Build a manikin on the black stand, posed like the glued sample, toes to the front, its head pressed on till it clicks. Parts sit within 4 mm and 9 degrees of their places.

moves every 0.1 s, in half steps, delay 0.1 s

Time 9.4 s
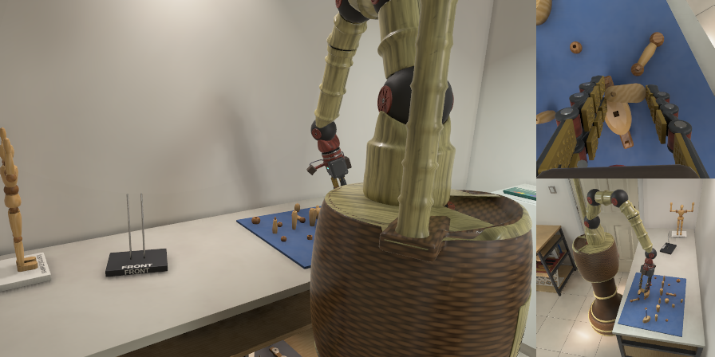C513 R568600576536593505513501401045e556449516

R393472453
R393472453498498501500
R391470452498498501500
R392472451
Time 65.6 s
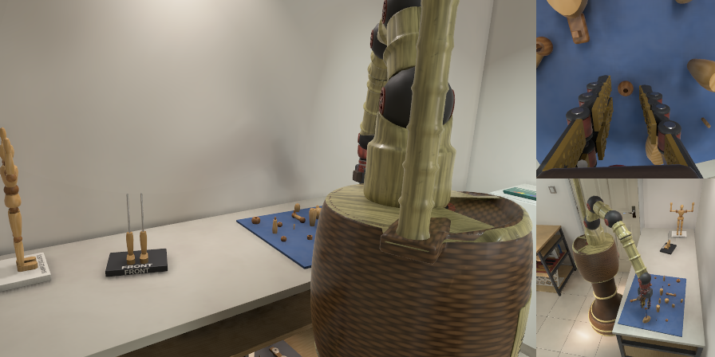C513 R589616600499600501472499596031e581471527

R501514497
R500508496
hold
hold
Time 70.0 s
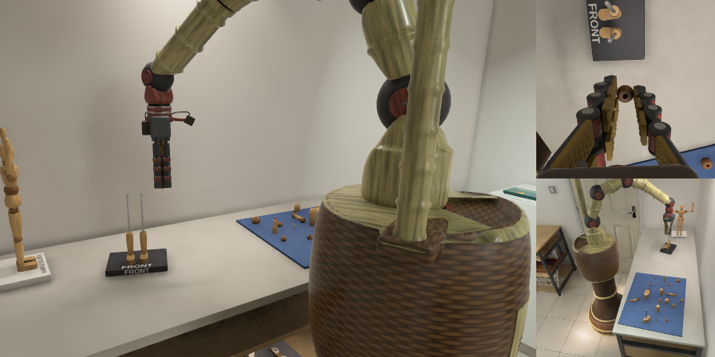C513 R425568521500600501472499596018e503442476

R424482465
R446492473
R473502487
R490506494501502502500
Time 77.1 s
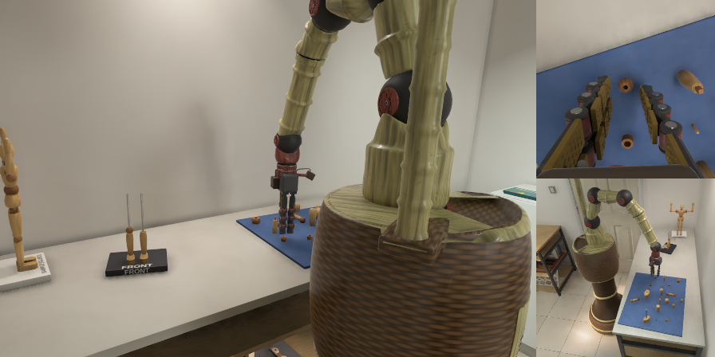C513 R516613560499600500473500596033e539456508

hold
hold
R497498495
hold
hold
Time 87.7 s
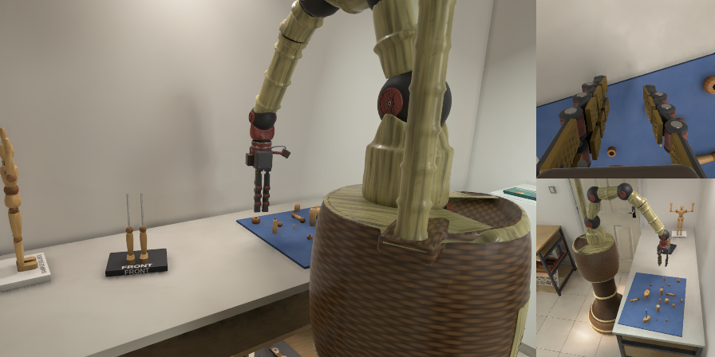C513 R497596565498600501472499596040e532448502

R595498559
R593498560
R593500560
R596500561499500498500
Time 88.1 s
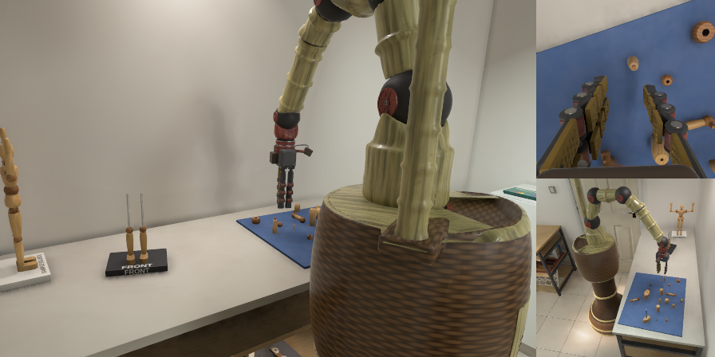C513 R516596578498600501472499596040e542450509

R596500561
R594498562
R593498560
R595498559
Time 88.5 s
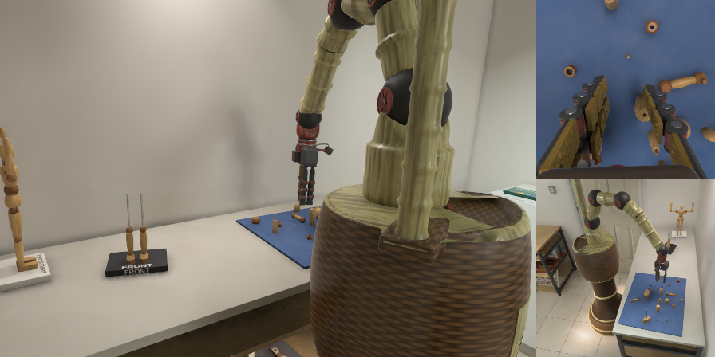C513 R538597592498600500472500596040e554454518

R595500559
R595500559
R594498562
R596498561
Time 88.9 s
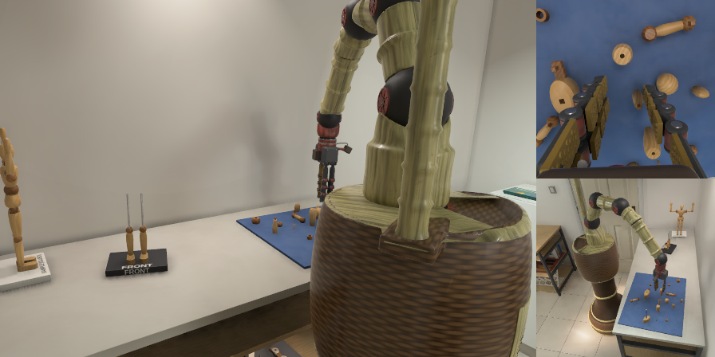C513 R555598603498600500472500596040e561458524

R593500560
R588502554
R569506543
R548508527
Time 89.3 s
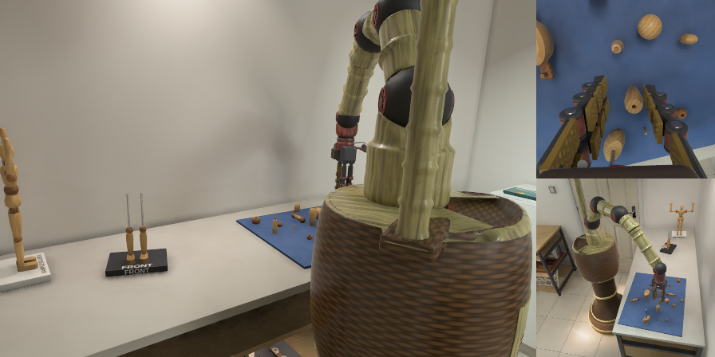C513 R573599616498600500472500596040e571466530

R524510512
R511508504
hold
hold
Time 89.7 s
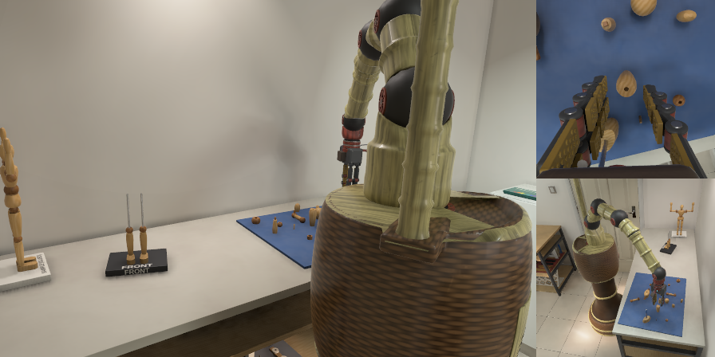C513 R577601619499600500472500596040e574470533

R501496497
hold
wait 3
R497496495
R496496493
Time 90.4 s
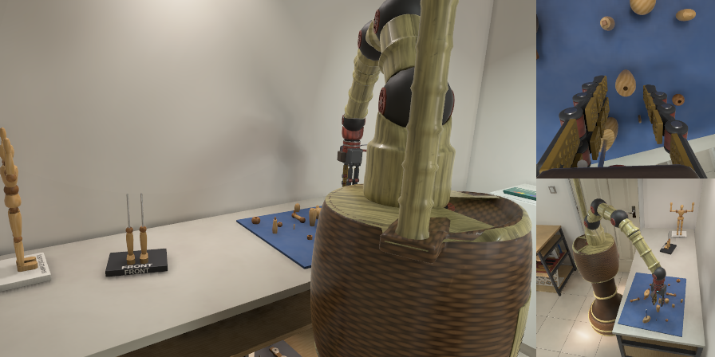C513 R577601619499600500472499596040e574470533

hold
hold
hold
R504514500
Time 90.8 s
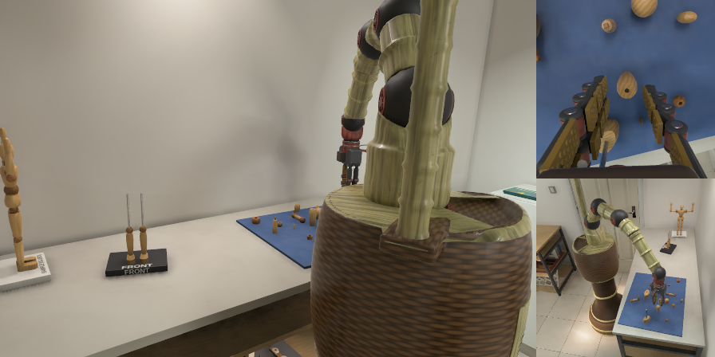C513 R577601618499600500472499596040e574470533

R507532501502500499500
R506542499
R502532499502500499460
R501520497
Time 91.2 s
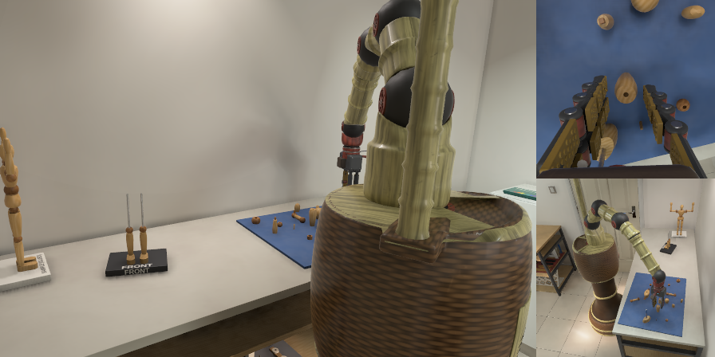C513 R578608619499600501472499596040e574474534

R500510496
R501502497
hold
hold
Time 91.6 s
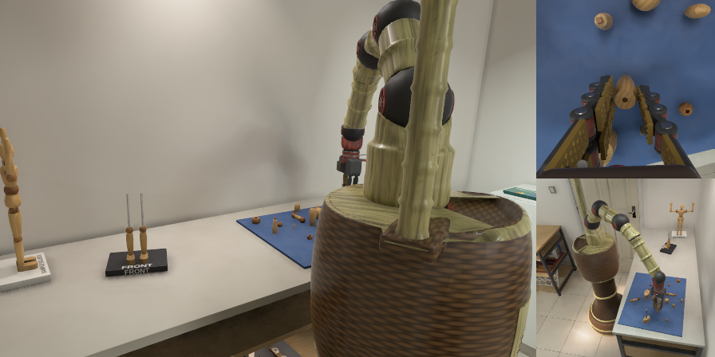C513 R578611619500600501472499596026e574476535

R501476497
R498454496
R488430490
R474422480
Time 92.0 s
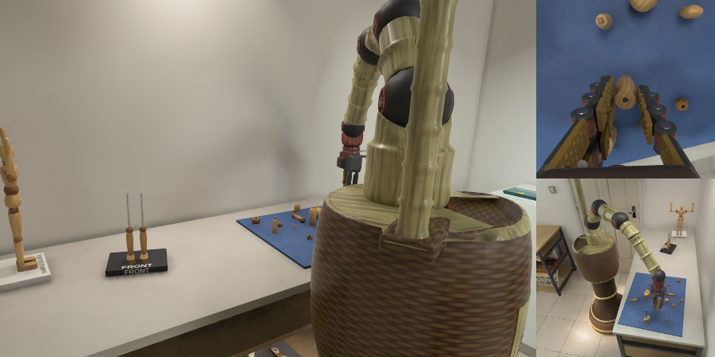C513 R578605619500600502472498596025e574473534

R451424464
R425436450
R409456441
R404466439
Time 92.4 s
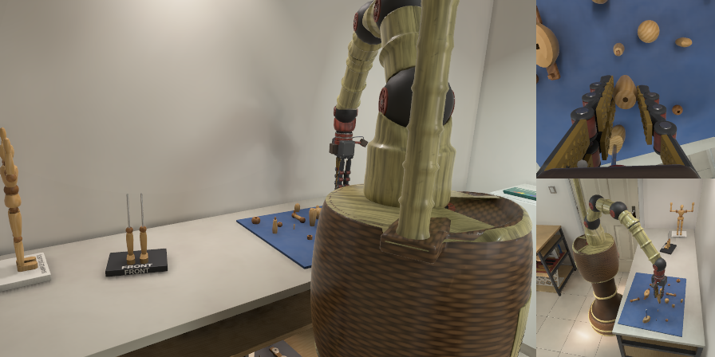C513 R566592612500600502472498596025e569460528

R403472437
R404472439
R406472438
R405472436
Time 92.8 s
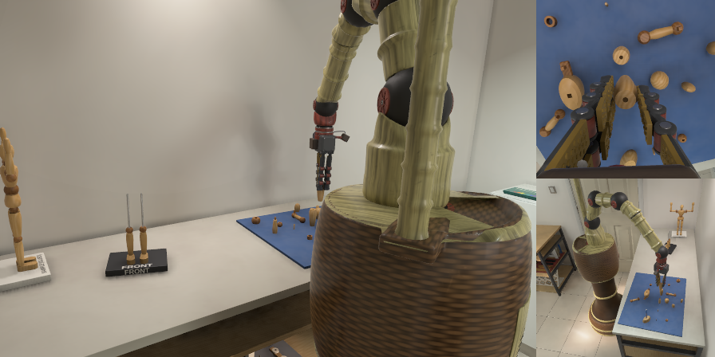C513 R545586598500600502472498596025e557449518

R405472436
R403474437
R402474440498500501500
R404474439
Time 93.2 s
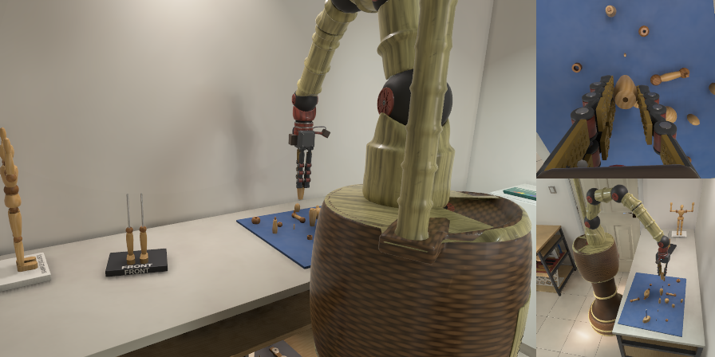C513 R528582588500600502472498596025e550444511

R404472439
R404472439498500501500
R403472437
R403474437
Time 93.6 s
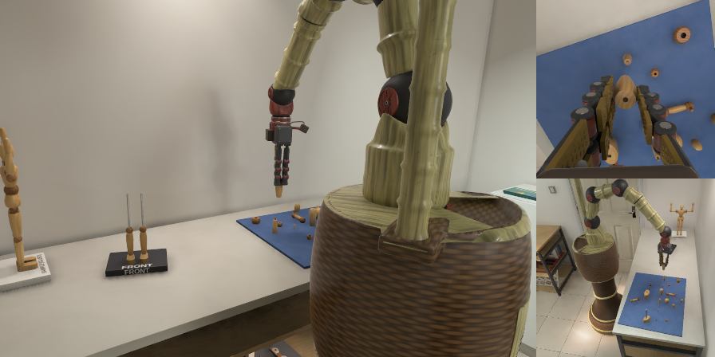C513 R509577576500600501473499596025e542439504

R404472439
R406472438
R404472439
R404472439
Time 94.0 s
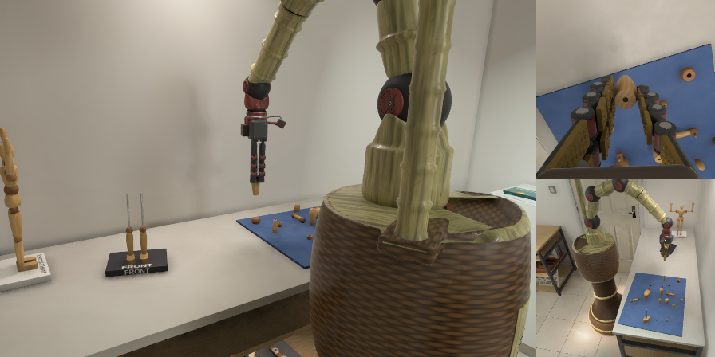C513 R487572562500600501473499596025e532435494

R404472439
R404472439
R404474439
R404474439
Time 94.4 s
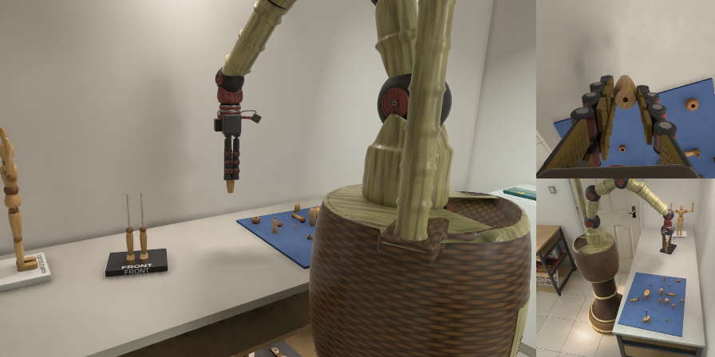C513 R470568551500600501473499596025e526434489

R404472439
R404472439
R405474441
R405474441
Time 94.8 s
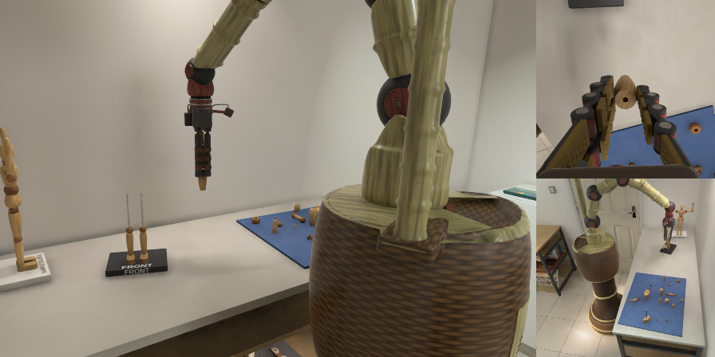C513 R450563539500600500473500596025e518434483

R405474441
R407474440500500500500
R407472440
R407472440
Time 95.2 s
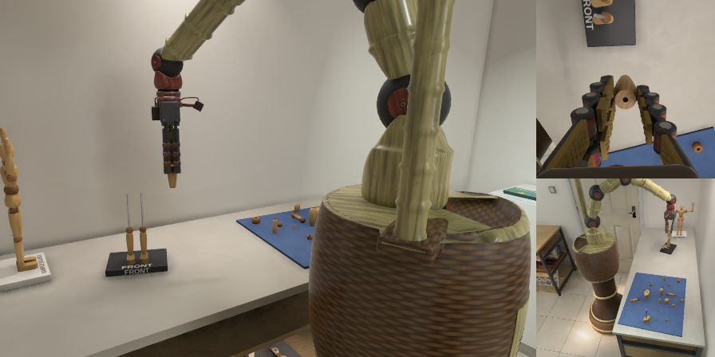C513 R431558527501600500473500596025e509435478

R408474441
R412478446
R431486457
R452496471
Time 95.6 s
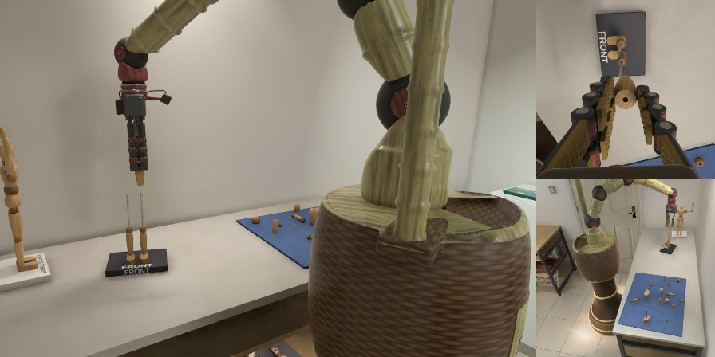C513 R412554515501600501473500596025e499439473

R477504485
R492506493
hold
hold
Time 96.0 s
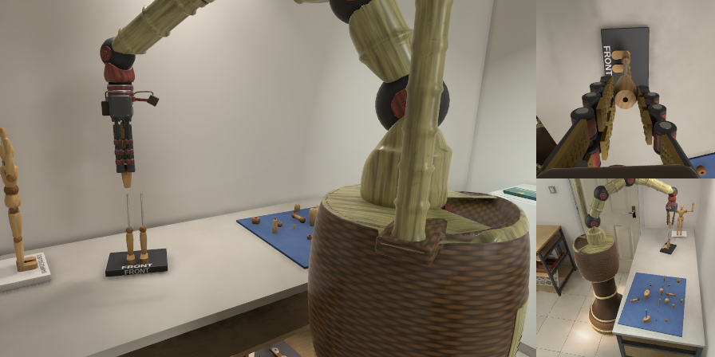C513 R407555512500600500473500596025e495442472

hold
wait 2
R504498503
R507498505
hold
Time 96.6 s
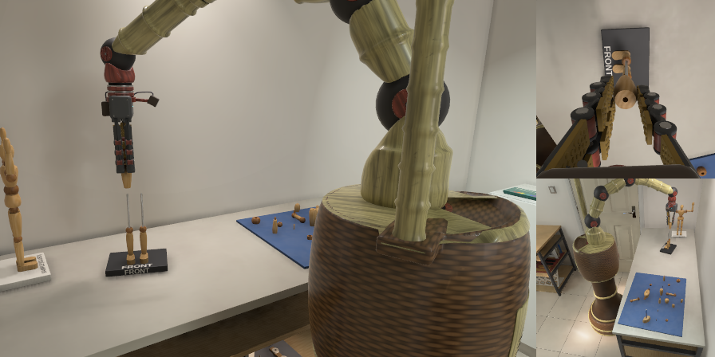C513 R407555512500600500473500596025e495442472

hold
hold
hold
R499504498499500503500
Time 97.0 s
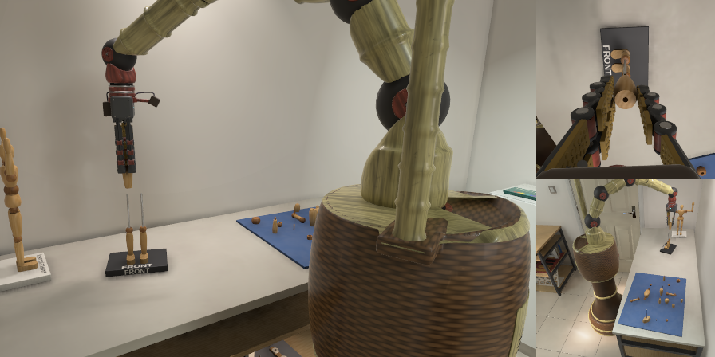C513 R407556512500600500473500596025e495442472

R499512498
R501516497
R502510499
R502506499
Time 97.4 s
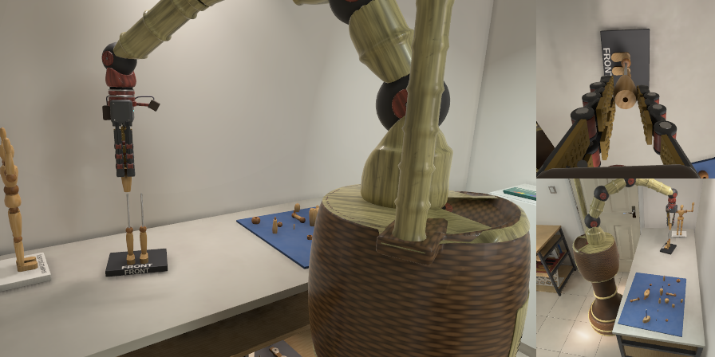C513 R407558512499600500473500596025e494443472

R503504501
R503504501
R504502503
R504504500
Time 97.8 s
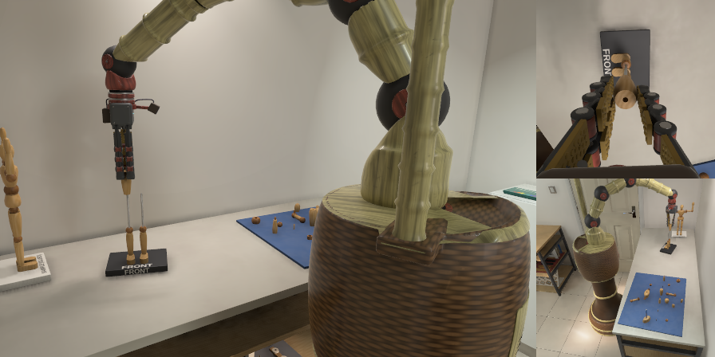C513 R406560512499600500473500596025e494444473

R504504500
hold
hold
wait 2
R503524501
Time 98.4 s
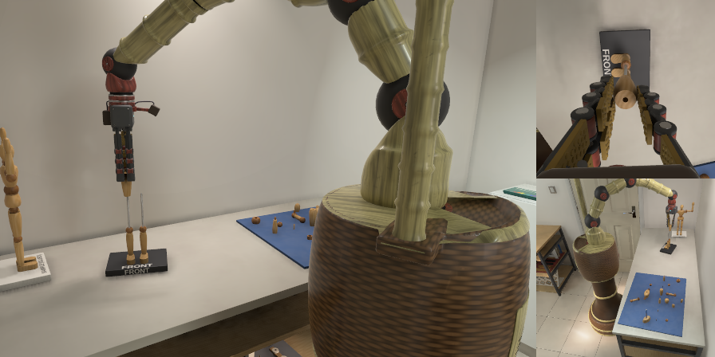C513 R406561512499600500473500596025e494445473

R503552501
R504582500
R503588501
R504576500
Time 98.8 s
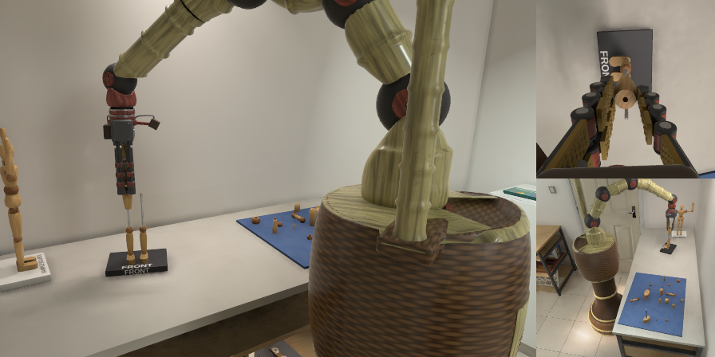C513 R406573512500600500473500596025e491449474

R504554500501500502514
R502526499
R504514500
R503504501
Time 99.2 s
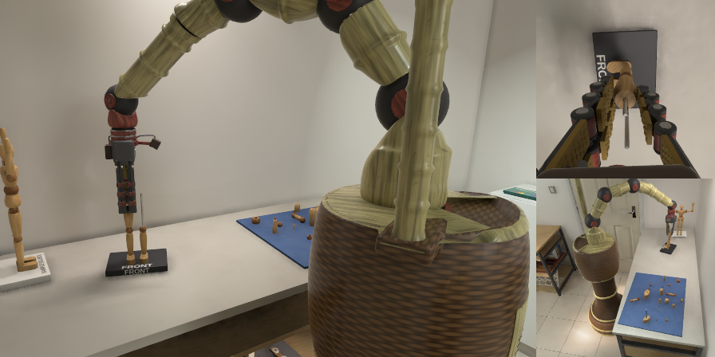C513 R406583512499600500473500596026e488456475

hold
hold
hold
hold
R522480504
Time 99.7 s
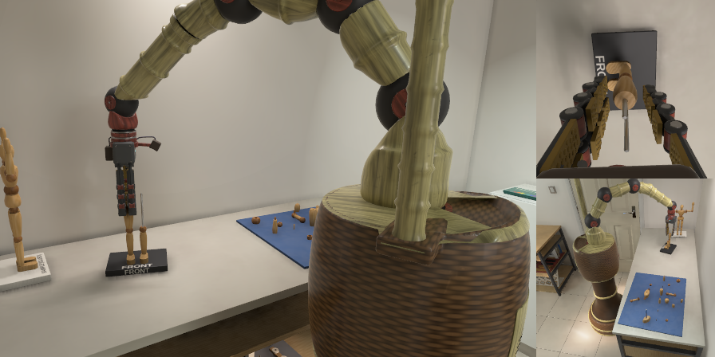C513 R406584512499600500473500596039e487456476

R547468512
R578470526
R601488536
R609504548
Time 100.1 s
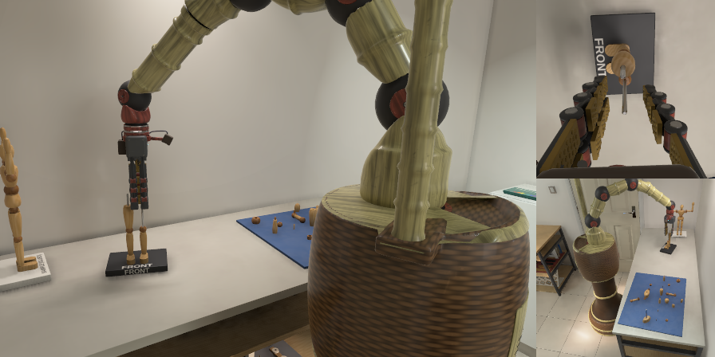C513 R420580516499600500473499596039e496448477

R603508558
R599512562
R599512562
R601510561
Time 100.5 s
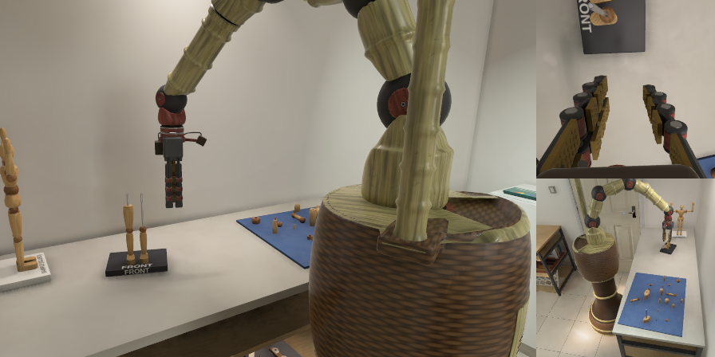C513 R437583527499600500473500596039e503445481

R601510563500500500500
R600510564
R600512564
R597510563
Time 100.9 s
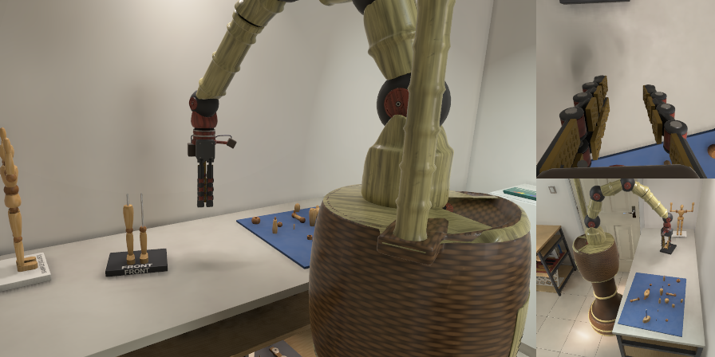C513 R459586542498600500473500596039e515443490

R599512562
R599510562
R599510562
R598510560
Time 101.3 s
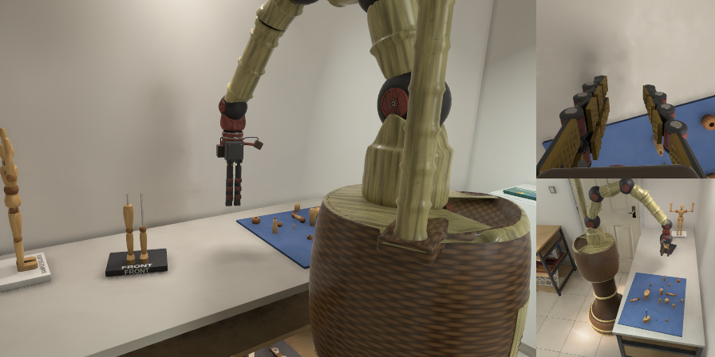C513 R476588553498600499473500596039e521443496

R596512561
R596510561
R597512563
R597510563
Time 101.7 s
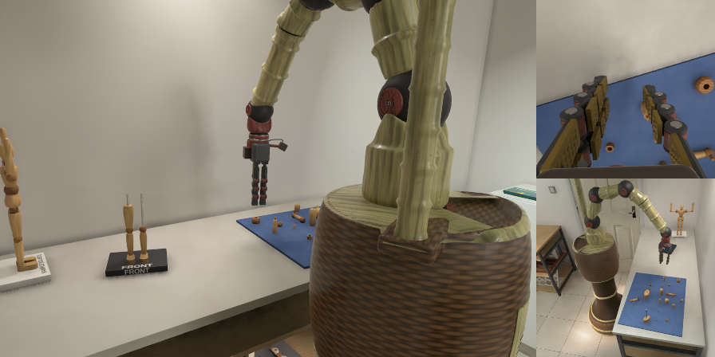C513 R498592568498600499473500596039e533445506

R596510561
R596510561
R598510560
R598510560
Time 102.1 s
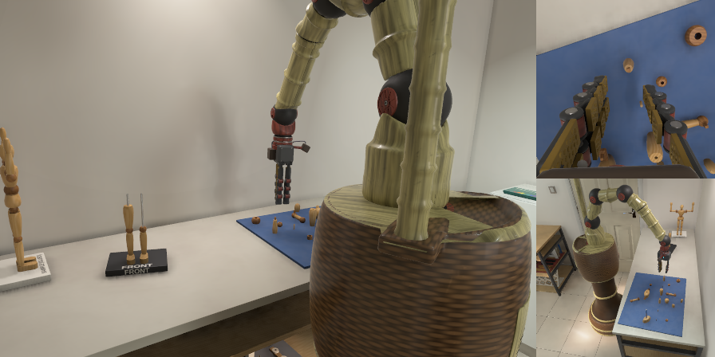C513 R515594579498600499473500596039e540447512

R596510561
R593512560
R590512558
R572514544
